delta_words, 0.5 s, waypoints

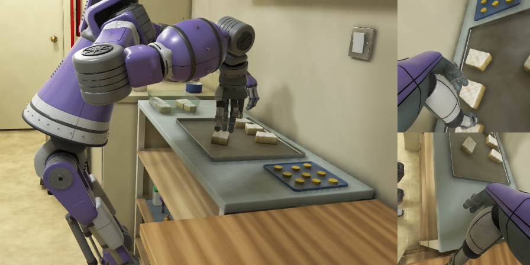R 77 263 932, -7 96 -25, 27 26 93, 96, tips 15 -12 123, 23 106 124, 6 106 125, -10 40 66. L 186 327 1500, -3 100 9, -81 -8 58, 50, tips 15 -14 124, 23 -79 126, 7 -79 126, -10 -41 66. Base. Camera 441, 2 29 96, 100 -7 0

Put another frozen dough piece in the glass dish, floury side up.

R right 0t500500500i499500500m500500500r500500500 L right 61 down 9 near 82 tipnear 4 ccw 35 tipright 3 open 1t500500500i501500499r500500500 B500500500
